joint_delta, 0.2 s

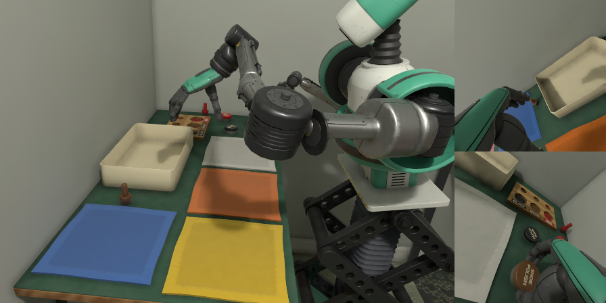R joints -34 22 58 136 52 -77 0, 278 -485 53, 0 0 -100, 95 -30 0, 49, tips 15 14 124, 24 77 125, 6 78 125, -10 41 57, -21 41 51. L joints 102 22 -77 106 60 -98 78, 496 -25 244, 0 0 -100, -100 0 0, 96, tips 15 12 123, 21 -106 124, 4 -106 125, -13 -107 122, -28 -104 102. Torso joints 221. Base. Camera 409 823 557, 0 -90 -44, -100 -3 4

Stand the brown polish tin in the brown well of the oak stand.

R542572490476504465544485t501518497i499491499m500491498r500502499l500500500 L500499500498500501499500 B500500500
